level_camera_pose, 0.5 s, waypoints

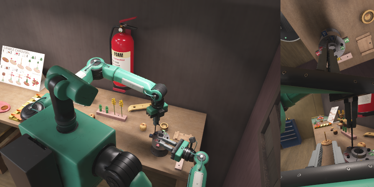R 144 897 835, -84 0 55, 55 -1 84, 24. L 113 875 956, 0 100 0, 84 0 54, 4. Base. Camera 1085, 2 58 82, 100 -3 0
R536724459416500555555499584024 L528719489500600500584500554004 B500500500

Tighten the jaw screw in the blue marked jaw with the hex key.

L528721489500600500599500487000
